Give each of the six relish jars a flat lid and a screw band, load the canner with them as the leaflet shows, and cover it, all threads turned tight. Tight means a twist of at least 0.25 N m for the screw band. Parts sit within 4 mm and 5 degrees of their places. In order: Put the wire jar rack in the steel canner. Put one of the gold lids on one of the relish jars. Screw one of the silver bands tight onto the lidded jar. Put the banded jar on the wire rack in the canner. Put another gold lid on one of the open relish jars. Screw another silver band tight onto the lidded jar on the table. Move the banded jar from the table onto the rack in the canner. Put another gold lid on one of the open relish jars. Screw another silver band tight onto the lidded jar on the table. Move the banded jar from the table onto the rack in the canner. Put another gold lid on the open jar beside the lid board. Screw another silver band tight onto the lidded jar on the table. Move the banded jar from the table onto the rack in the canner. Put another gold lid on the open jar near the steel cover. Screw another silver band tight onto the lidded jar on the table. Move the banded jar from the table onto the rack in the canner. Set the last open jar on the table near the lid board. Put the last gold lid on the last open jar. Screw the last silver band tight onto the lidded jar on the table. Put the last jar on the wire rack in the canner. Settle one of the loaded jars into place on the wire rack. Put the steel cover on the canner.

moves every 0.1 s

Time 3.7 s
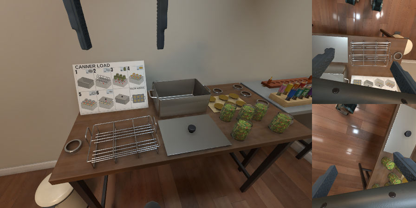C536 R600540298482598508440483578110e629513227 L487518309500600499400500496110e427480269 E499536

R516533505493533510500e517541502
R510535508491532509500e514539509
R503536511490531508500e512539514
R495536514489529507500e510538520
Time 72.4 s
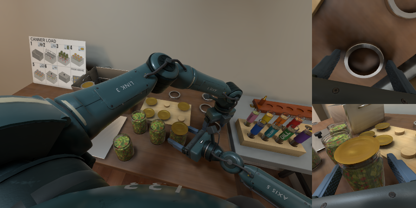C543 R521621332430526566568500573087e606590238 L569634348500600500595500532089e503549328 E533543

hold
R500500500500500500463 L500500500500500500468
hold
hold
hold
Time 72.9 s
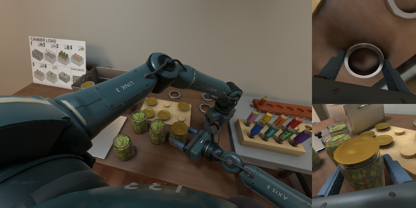C543 R521621332430526566568500573070e606590238 L569634348500600500595500532071e503549328 E533543

R500500500
hold
hold
hold
L500493500
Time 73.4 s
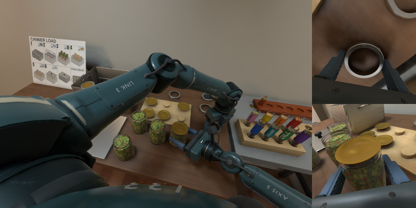C543 R521621332430526566568500573069e606590238 L569634348500600500595500532071e503549328 E533543

L499484500500499500500
L495470498500497500500
L490459495500495500500
L483451493500493500500
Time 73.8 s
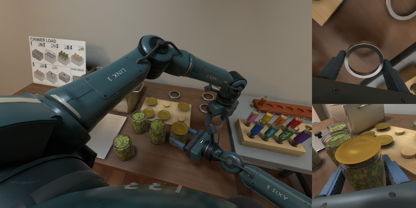C543 R521621332430526566568500573069e606590238 L566620346501600501593499537071e498539331 E533543

L475450490499490501500
L464458485499484501500e464456509
L455471480499479500500
L448485477499477500500
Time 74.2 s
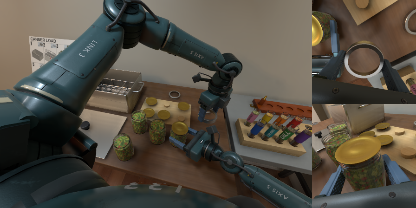C543 R521621332430526566568500573069e606590238 L550604339501600501581499558071e483521335 E533543

L446496476499476501500
L448500477499477501500
L455501479499480501500
L467501485499485501500
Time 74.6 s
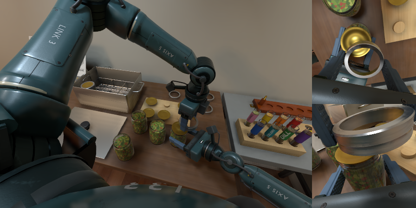C543 R521621332430526566568500573069e606590238 L530603330500600500559500580071e466512336 E533543

L480501491499490500500
L490501496
L497500499
L500500500500500501500
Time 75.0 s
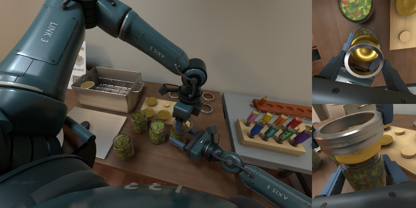C543 R521621332430526566568500573069e606590238 L526603328500600500554500584071e461511336 E533543

hold
L500501500
L497505502
L495509505
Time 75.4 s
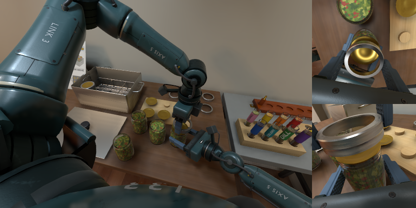C543 R521621332430526566568500573069e606590238 L525605329500600500554500584071e462511336 E533543

L496510504
L498509502
L499506500
hold
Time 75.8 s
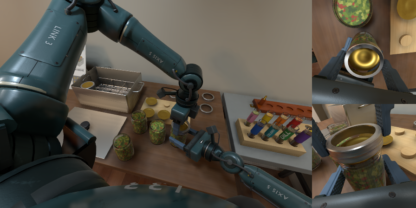C543 R521621332430526566568500573069e606590238 L524608329500600500554500584071e461513337 E533543

L500500500
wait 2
L500501500
L500503500
L500505500
L500506500
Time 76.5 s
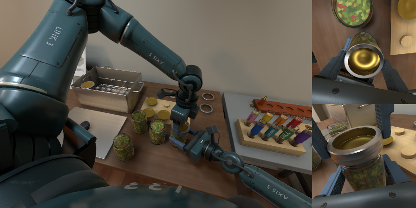C543 R521621332430526566568500573069e606590238 L524609329500600500554501584071e462513337 E533543

hold
hold
hold
L500503500
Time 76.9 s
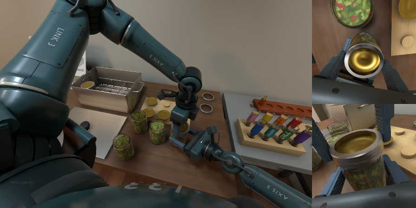C543 R521621332430526566568500573069e606590238 L524610329500600500554500584071e462514337 E533543

L500506500500502500500e500507503
L500505500500511500500e496512505
L501503500500523500500e495512505
L501503500500537500500e492519507
